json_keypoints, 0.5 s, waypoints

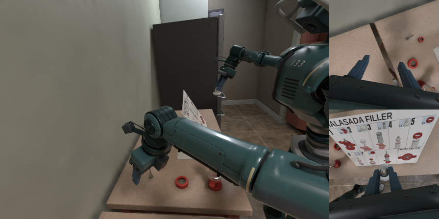R 397 -215 311, 42 21 -88, 44 -90 0, 21. L 516 401 214, 41 -12 -90, -29 -96 0, 69. Base. Camera 276 705 555, 43 -83 -36, -90 -42 -10
{"right": {"points": [346.0, -240.7, 417.3, 387.5, -196.8, 311.5, 405.8, -233.8, 311.4]}, "left": {"points": [466.7, 415.9, 322.7, 502.6, 358.3, 214.2, 528.6, 443.8, 214.2]}, "base": [0.0, 0.0, 0.000]}

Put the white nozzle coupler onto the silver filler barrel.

{"right": {"points": [348.7, -131.1, 386.8, 389.4, -91.6, 280.6, 400.7, -108.1, 280.6]}, "left": {"points": [466.8, 416.1, 322.6, 502.7, 358.4, 214.1, 528.7, 443.9, 214.0]}, "base": [0.0, -0.1, 0.000]}
